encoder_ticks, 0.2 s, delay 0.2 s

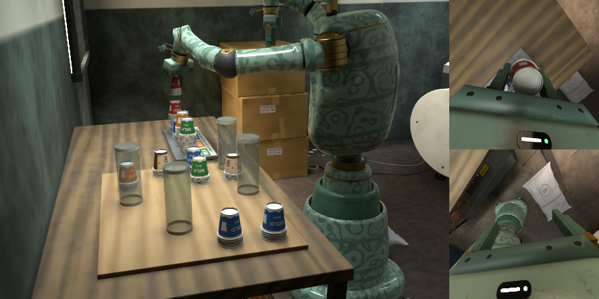R joints 146 63 -103 126 -101 125 -159, 350 -264 327, 0 0 -100, 0 -100 0, 110. L joints 92 16 -68 66 101 -103 49, 666 81 189, 30 -17 -94, -49 -87 0, 55. Torso joints 274. Base. Camera 22 1720 519, 25 -92 -31, -97 -26 -2
3707,2761,877,3485,904,3469,233,110,3098,2226,1273,2794,3195,874,2605,55,274,0,0,2048

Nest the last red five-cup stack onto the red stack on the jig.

3707,2760,877,3485,904,3469,233,110,3089,2228,1272,2799,3186,883,2604,53,274,0,0,2048
